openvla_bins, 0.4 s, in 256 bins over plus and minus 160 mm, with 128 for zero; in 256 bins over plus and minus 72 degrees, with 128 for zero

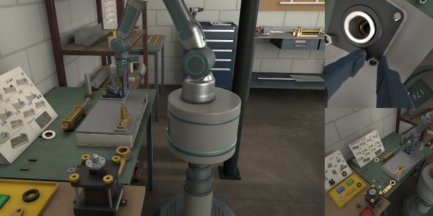R -204 -85 1429, 1 91 40, 99 -5 10, 28. Base. Camera 1441, 0 -91 -41

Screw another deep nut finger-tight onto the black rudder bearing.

126 128 130 127 107 118 0 128 128 128
